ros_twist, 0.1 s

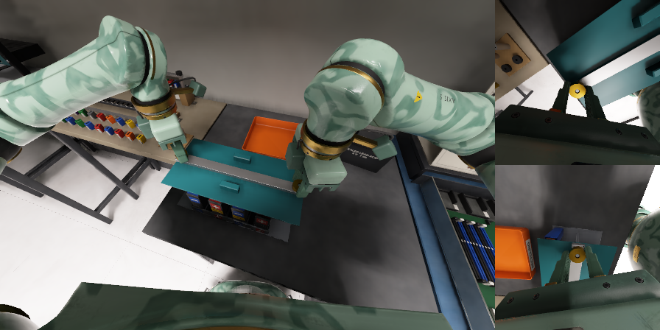R 350 -95 149, 0 0 -100, -99 -10 0, 29. L 421 186 149, 0 0 -100, -86 -52 0, 28. Base. Head 4 53. Camera 165 5 454, 60 4 -80, 7 -100 0

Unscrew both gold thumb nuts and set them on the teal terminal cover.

right_twist: {linear: {x: 0.000, y: 0.000, z: 0.000}, angular: {x: 0.02, y: 0.00, z: 2.04}}
right_gripper: {position: 0.000}
left_twist: {linear: {x: 0.001, y: 0.000, z: 0.000}, angular: {x: -0.01, y: 0.07, z: 1.91}}
left_gripper: {position: 0.000}
cmd_vel: {linear: {x: 0.000, y: 0.000}, angular: {z: 0.00}}
head: {pan: 0.00, tilt: 0.00}
